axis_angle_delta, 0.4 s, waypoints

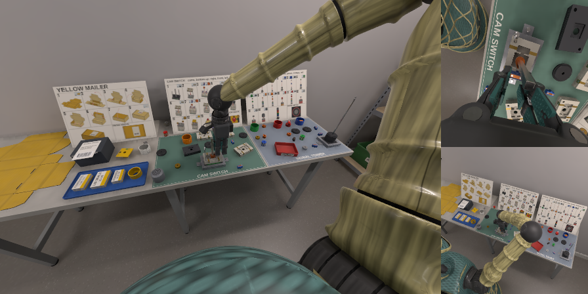R 579 -202 80, 0 1 -100, 99 -14 0, 23. Base. Camera 129 -31 518, 70 -27 -66, -36 -93 0

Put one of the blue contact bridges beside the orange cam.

position: 0.0 0.0 -0.2; rotation: -0.25 -0.96 0.15 0.1; gripper: 1.4
